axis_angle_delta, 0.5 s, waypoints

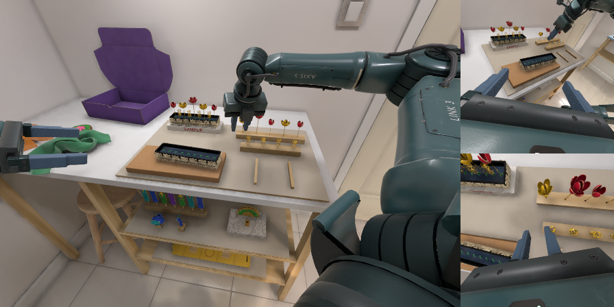R 504 -372 903, 37 -15 -92, -43 -90 -3, 28. L 538 28 973, 7 -92 -38, -100 -7 0, 110. Base. Head -35 37. Camera 100 -50 1184, 65 -46 -60, -58 -82 0

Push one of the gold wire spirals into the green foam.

right position: -1.4 -3.1 -3.8; rotation: -0.17 -0.21 0.96 19.0
left position: 0.0 0.0 0.0
base: 0.0 0.0 0.0
